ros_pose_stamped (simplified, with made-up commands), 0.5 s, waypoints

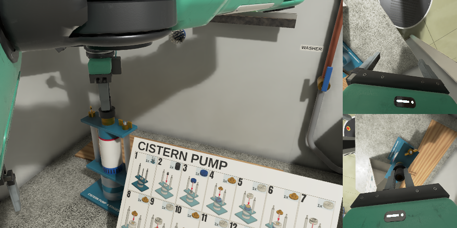R 464 -283 1094, 0 0 -100, 97 -24 0, 23. L 347 3 942, 0 0 -100, 0 100 0, 110. Base. Camera -203 -198 1402, 83 -32 -46, -36 -93 0
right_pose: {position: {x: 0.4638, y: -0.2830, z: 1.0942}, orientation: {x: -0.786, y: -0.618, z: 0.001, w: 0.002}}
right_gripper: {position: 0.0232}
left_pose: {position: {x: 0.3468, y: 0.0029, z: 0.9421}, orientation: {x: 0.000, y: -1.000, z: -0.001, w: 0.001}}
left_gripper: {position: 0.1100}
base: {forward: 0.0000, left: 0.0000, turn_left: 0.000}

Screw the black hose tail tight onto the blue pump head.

right_pose: {position: {x: 0.4648, y: -0.2844, z: 1.0947}, orientation: {x: -0.786, y: -0.619, z: 0.001, w: 0.003}}
right_gripper: {position: 0.0382}
left_pose: {position: {x: 0.3464, y: 0.0024, z: 0.9421}, orientation: {x: 0.000, y: -1.000, z: -0.001, w: 0.001}}
base: {forward: 0.0001, left: 0.0000, turn_left: 0.000}
